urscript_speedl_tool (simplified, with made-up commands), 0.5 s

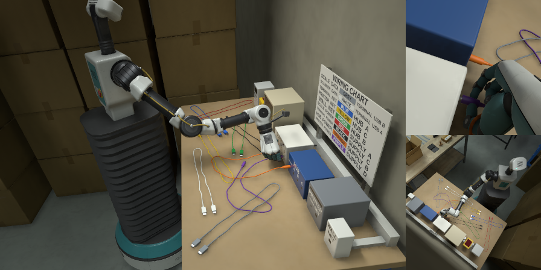R 258 789 996, 30 94 14, -6 17 -98, 2, tips 17 33 107, 20 55 110, 7 45 63, -10 43 56, -22 42 51. Base. Camera 1658, -6 53 84, 99 10 0

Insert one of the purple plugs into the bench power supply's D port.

speedl(in_tool([0.010, -0.002, 0.000, 0.00, 0.00, 0.00]), a=5)
rq_move(255)
set_thumb([0.001, 0.008, -0.006])
set_index([0.002, -0.007, -0.007])
set_middle([0.000, 0.000, 0.000])
set_ring([0.000, 0.000, 0.000])
set_little([0.000, 0.000, 0.000])
set_base([0.000, 0.000, 0.000])
